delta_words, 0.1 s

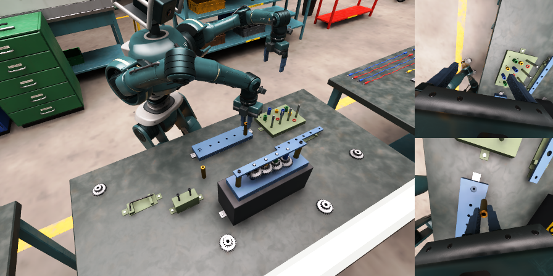R 130 670 721, -1 100 -1, 81 0 -58, 16. L 294 561 1030, 0 100 2, 45 1 -89, 110. Base. Camera 779, -4 72 69, 100 6 0

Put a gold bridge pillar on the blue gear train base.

R right 1 up 5 away 14 cw 9 close 16 L right 0 B500500500
